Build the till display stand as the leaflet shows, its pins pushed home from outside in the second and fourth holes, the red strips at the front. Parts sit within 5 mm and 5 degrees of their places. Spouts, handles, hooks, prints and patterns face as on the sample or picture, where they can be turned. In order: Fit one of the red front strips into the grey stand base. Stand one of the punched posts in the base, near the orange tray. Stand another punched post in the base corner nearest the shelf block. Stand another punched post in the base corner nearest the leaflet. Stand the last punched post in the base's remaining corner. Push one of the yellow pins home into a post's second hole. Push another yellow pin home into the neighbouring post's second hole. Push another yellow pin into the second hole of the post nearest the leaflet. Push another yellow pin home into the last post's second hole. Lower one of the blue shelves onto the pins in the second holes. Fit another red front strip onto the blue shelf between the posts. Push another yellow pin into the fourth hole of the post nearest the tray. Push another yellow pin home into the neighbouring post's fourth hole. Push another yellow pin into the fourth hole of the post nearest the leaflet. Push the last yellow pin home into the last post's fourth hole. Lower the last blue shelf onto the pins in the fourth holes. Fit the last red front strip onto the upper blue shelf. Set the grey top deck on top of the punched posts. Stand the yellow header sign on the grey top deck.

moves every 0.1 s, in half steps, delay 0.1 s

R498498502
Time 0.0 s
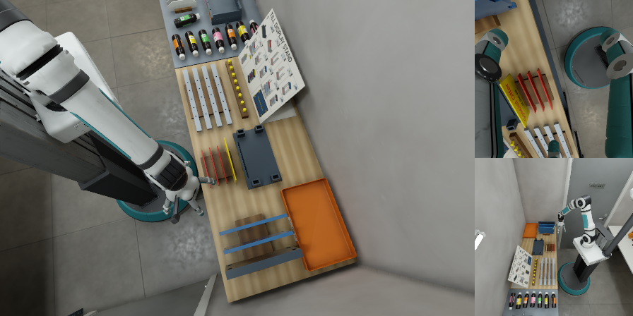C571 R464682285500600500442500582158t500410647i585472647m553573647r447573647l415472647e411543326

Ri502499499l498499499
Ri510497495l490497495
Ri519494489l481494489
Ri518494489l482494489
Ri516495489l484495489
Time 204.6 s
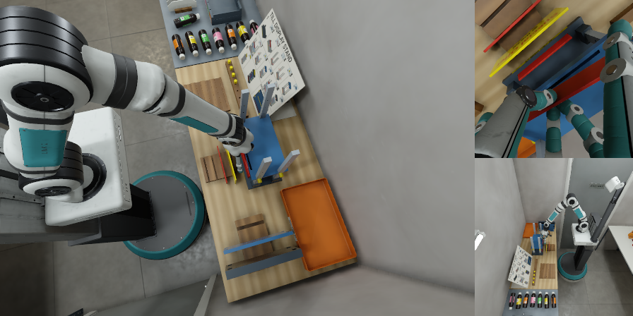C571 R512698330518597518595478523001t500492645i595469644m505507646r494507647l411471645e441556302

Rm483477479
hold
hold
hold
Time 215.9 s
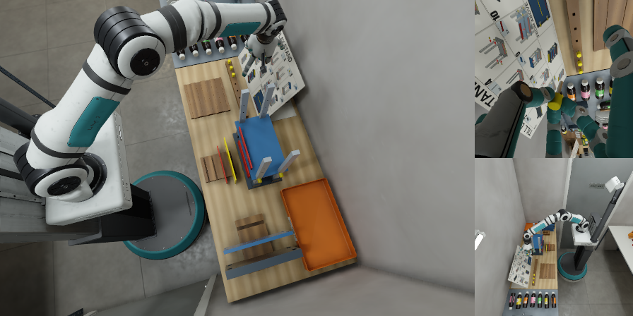C571 R529670415495593535445468577009t500488645i589471645m508512646r493510645l409470644e455582332

R558416430511528521500
R555422421513528520500
R553426413515526519500
R550434407516526517500
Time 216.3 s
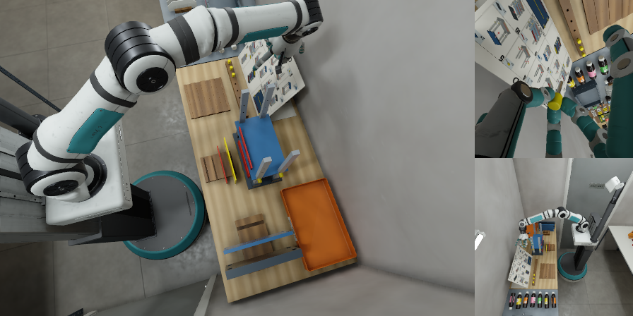C571 R540654402490590543466456583009t500488645i589471645m508512646r493510645l410471645e459582325

R547440402516528517500
R543446395517530514500
R542454391516530512500
R539462386516530512500
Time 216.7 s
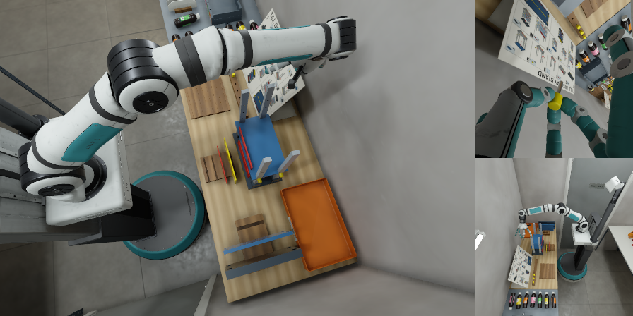C571 R553640378491582557492442581009t500488645i589471645m508512646r493510645l410471645e462577309

R535472384516530512500
R531480381514532513500
R528488378513534516500
R523496379511534517500
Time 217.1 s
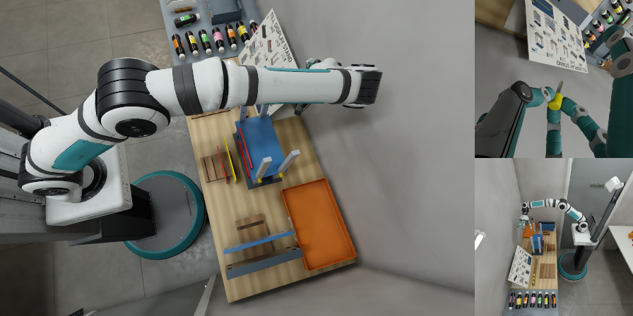C571 R561634354498574567517434573009t500488645i589471645m508512646r493510645l410471645e462573296

R518508377510534519500
R514516379511536521500
R510524379510536522500
R505532382508536523500
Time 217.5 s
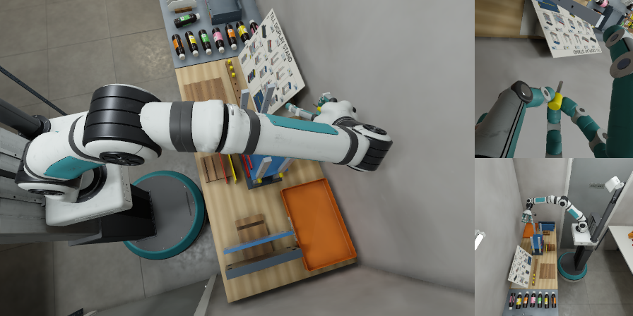C571 R565636331505569572542433561009t500488645i589471645m508512646r493510645l410471645e462572287

R501540384507536526500
R493550390509536529500
R483562400508534532500
R470580423506528533500
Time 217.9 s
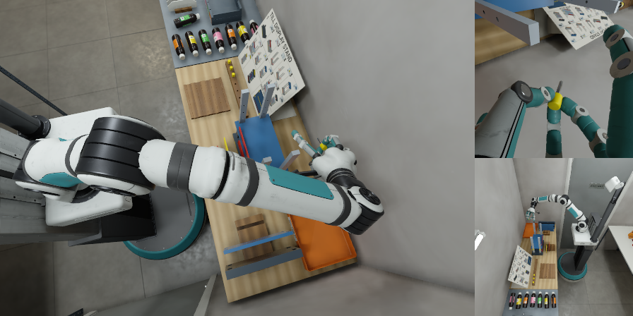C571 R566645306512566575569440542009t500488645i589471645m508512646r493510645l410471645e462574276

R459594449505520534500
R458604477505512531500
R463604495505506527500
R471596504504502525500
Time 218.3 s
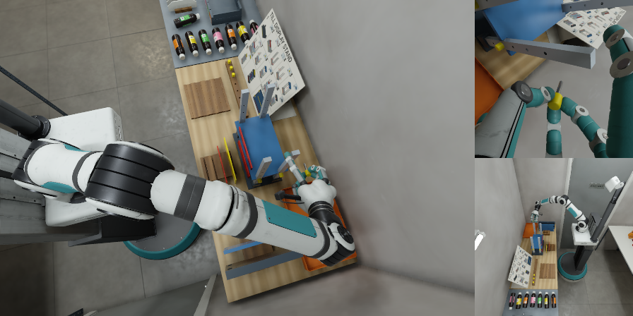C571 R558665294508564576587458526009t500488645i589471645m508512646r493510645l410471645e465580269

R475582509504500520500
R480562509504500516500
R483542507503498510500
R490520503
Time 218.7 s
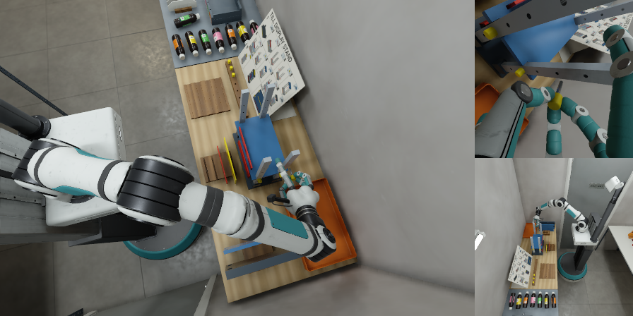C571 R553683295498562579593472524009t500488645i589471645m508512646r493510645l410471645e470589268

R496504500501500502500
hold
hold
hold
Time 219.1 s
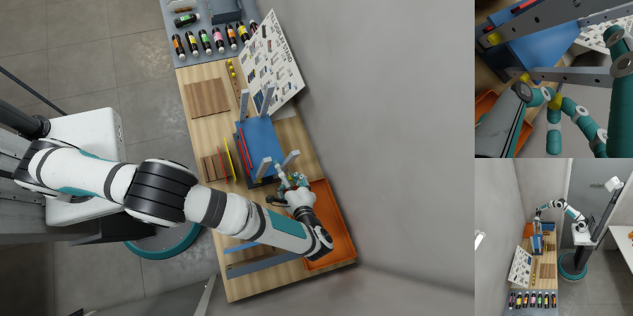C571 R552686295496561579593474524009t500488645i589471645m508512646r493510645l410471645e471592267

hold
R496496502
R496496505
Rt501523483m486479483r514482484l501500500
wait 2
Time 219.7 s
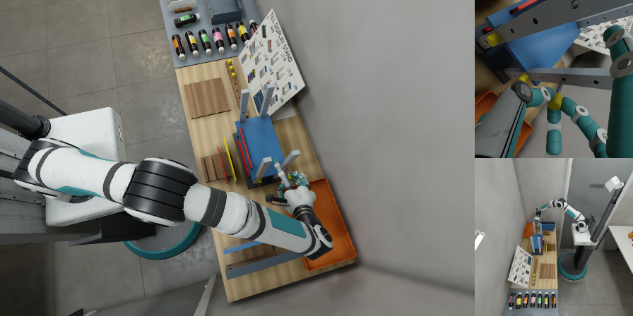C571 R552686296496561579593474524009t500488645i589471645m508512646r493510645l411471645e471591268

hold
R500498500497500499500
R501498502
R500498504
R498498505
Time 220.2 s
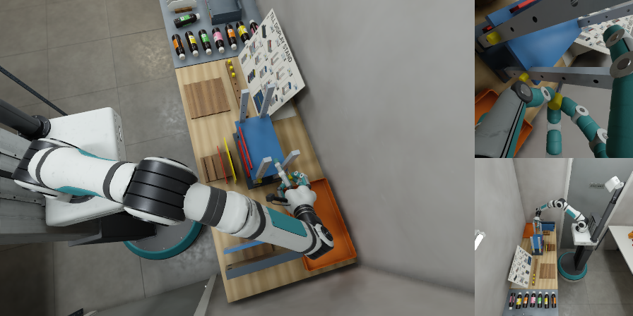C571 R552686296497562578593474525009t500488645i589471645m508512646r493510645l411471645e471591268

R498498508
R495498512
R492498515
R493500513
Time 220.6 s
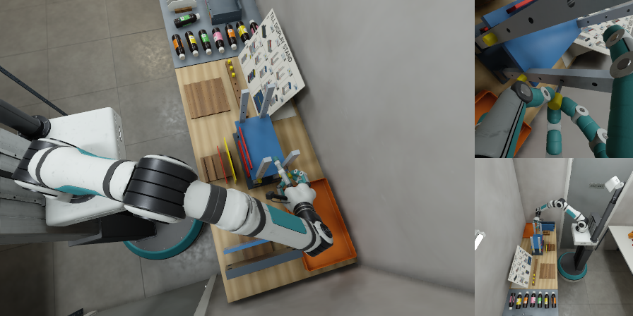C571 R552686298497562578593474525009t500488645i589471645m508512646r493510645l411471645e471591269

R498504508
R500510504
R500514504t501523484
R501516506
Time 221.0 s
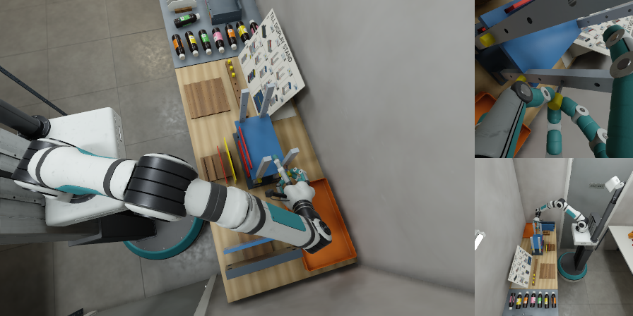C571 R552687299497562578593474525009t500488645i589471645m509511645r493510645l411471645e471591270

R499516510
R498514513
R496510514
R494508514t501524483m488480485
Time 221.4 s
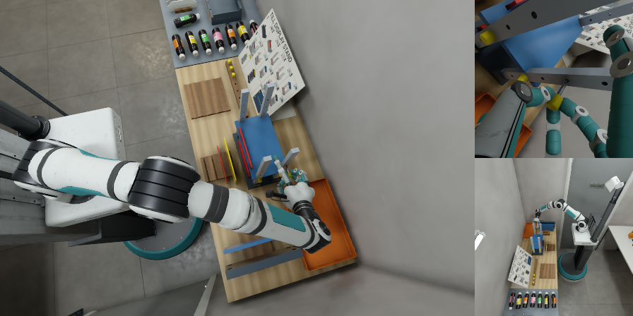C571 R553689299497562579593474524009t500488645i589471645m507512644r492509646l411471645e472593270

hold
hold
hold
R496500509
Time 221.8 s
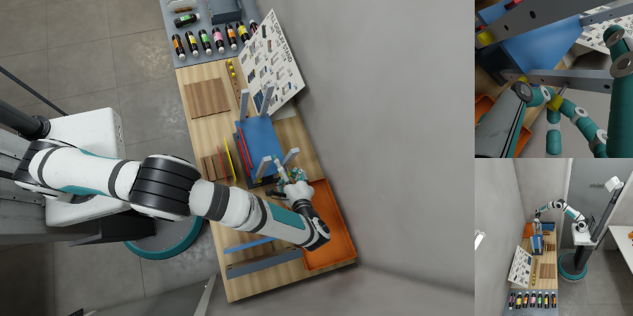C571 R552690300497562579593474524009t500488645i589471645m506512645r493509645l411471645e472593270

R495500512t501523483m491478485
R492500518497500499500
R490500524
R489500526496498500500
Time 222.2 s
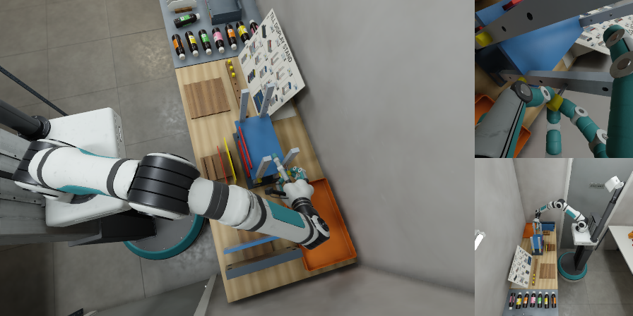C571 R552689302497562578593474524009t500488645i589471645m506512645r493509645l411471645e472592271

R489500526
R492500523
R493500517
hold
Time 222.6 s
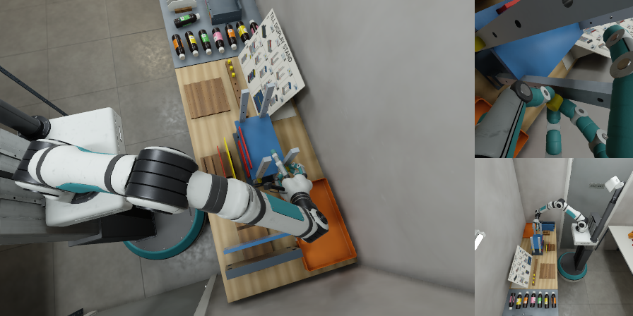C571 R551689305497564577593474526009t500488645i589471645m506512645r493509645l411471645e472590273

Rm492478485r514482484
R493502508
hold
Rt500518488m492484490r511486489
Rt500506497m498494497r504495497
R496500505t500499500m501500500r500501500
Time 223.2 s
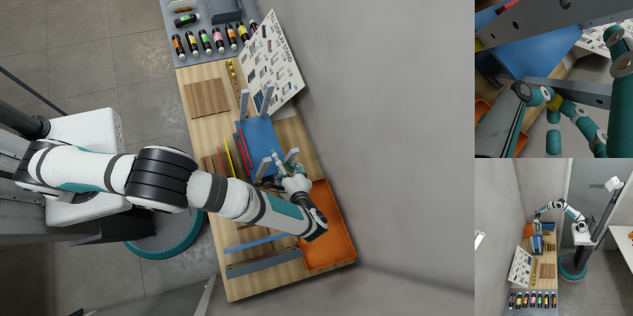C571 R551689305497564577593474526009t500487645i589471645m506512645r493509645l411471645e471590273

hold
R496500500t500500499m501500500r500501499
R498500492497500499500t500500499m501501500
R499500482t500499499i502500499m502501500r499502499l498500499
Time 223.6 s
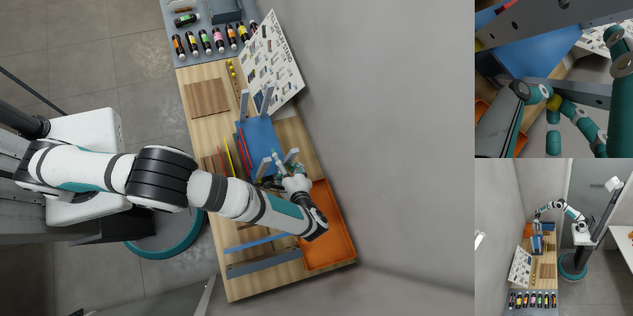C571 R551689305496564577593474526013t500485646i589471645m506513644r492510646l411471645e472590273

R502498474495502498500m502501500r499501500
R504498469493502499500
R503498471
R502498478497500499500i501499499r500501500l499499499
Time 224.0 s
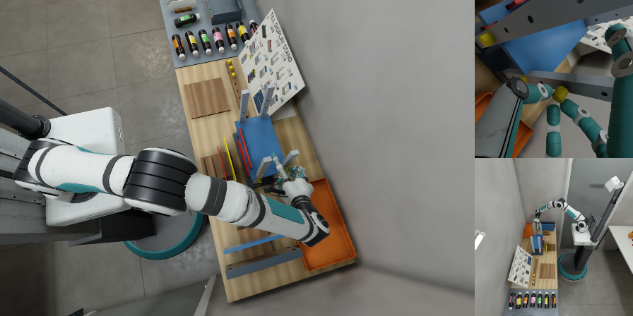C571 R552689300498566575593474526016t500484645i591471644m509515645r491512645l410471644e471590271

R501498488497500499500t500499501i511496494m501500501r499502501l489496494
Rt500498501i515495491r499503501l485495491
Rt500498501i513496492m501500501
Rt500500501i513496490m501500501r500500501l487496490
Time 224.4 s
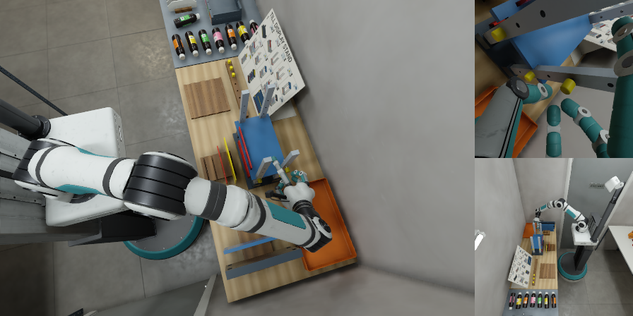C571 R552690297498568574593475526018t500483646i600468639m510515646r490513646l401468639e471590270

Rt500504501m499497501r502497501
R496498502
Rt500505500m497496500r503495500
Rt500506500m497495500r504495500
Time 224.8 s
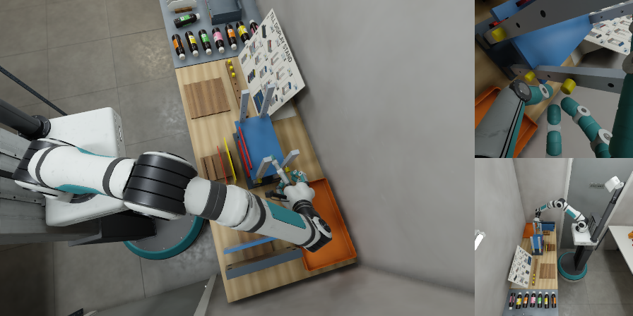C571 R552690297498568574593475526015t500485647i612464630m510513647r491512647l389464630e471590270

Rt500506500m497496500r504495500
Rt500506500m496495500r504494501
Rt500506499m496495499r505494501
Rm494494501
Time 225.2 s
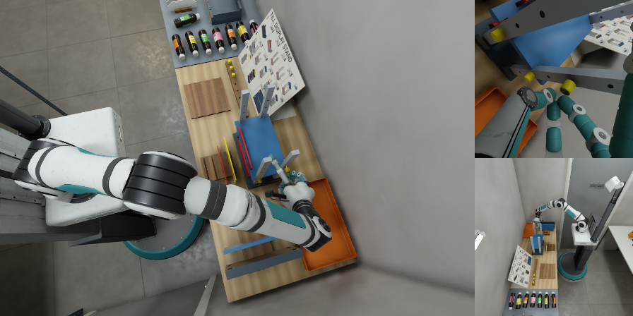C571 R552690297498568574593475526004t500492647i612464629m508509648r494507649l388464630e471590270

Rt500504498m495495499r506494497
R497498504t500507496i494502505m494494494r508491495l505502504
R494498510t500505498m496497495r506494497l505502505
R493498517t500505498i494502505l505502504
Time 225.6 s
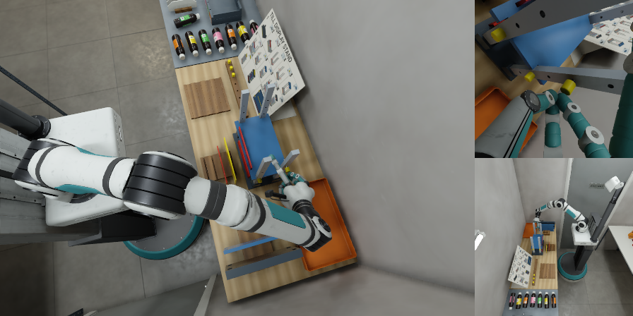C571 R552690297498568574593475526000t500494647i611464630m506505649r494505651l389464630e471590270

R492498523i495501504l505501504
R491498525i496501503l505501504
R490498528t500504497i498501502l502501502
R490498528r506496497
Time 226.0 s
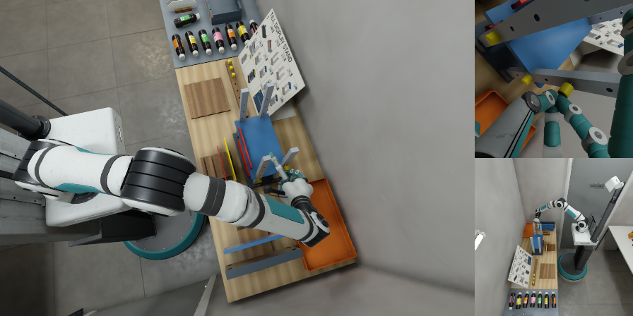C571 R551690300498568573593475526000t500494648i604466636m504506647r493504651l395466636e471588272

R492498523m499497499
R492502515m502498500r506496497l501500500
R497502499t500502498i502499498m504500501r504498498l498499499
R500502484t500497499i506498495m507503501r500503498l494498495
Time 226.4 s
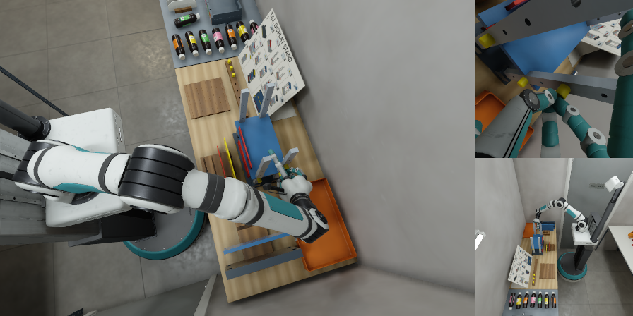C571 R551689302498568573593474526000t500493648i604466637m501505645r490502650l396467637e470587273

R503500480t500494499i509497493m508505501r497507497l491497493
R504498482r499503495
R501498488t500496500m503504501r499508498
Rm500502500
